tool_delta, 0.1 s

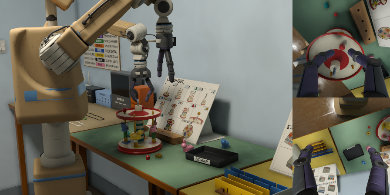R 60 196 1440, 0 100 0, -25 0 97, 126, tips 0 -74 146, 0 74 147. L -34 360 1882, 0 100 0, 99 0 11, 30, tips 0 23 146, 0 -23 146. Base. Camera 1356, -1 18 98, 100 3 0

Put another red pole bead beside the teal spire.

R500500500500500500500 L499502521500500500501t500500500i500500500 B500500500
